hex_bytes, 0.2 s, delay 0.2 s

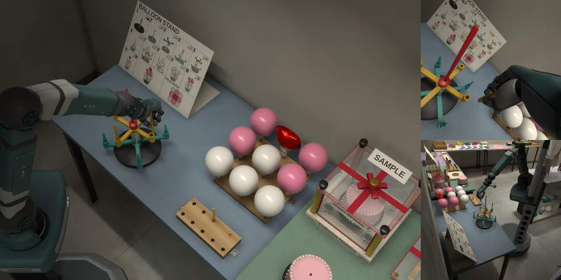R -187 1341 1022, 1 100 -4, 63 2 77, 3, tips 16 37 123, 21 56 125, 5 55 125. Base. Camera 1597, 1 82 58, 100 -1 0

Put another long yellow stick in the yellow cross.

81480A899800800800FFF7FE7E48027F681880A7FD80F806800800800
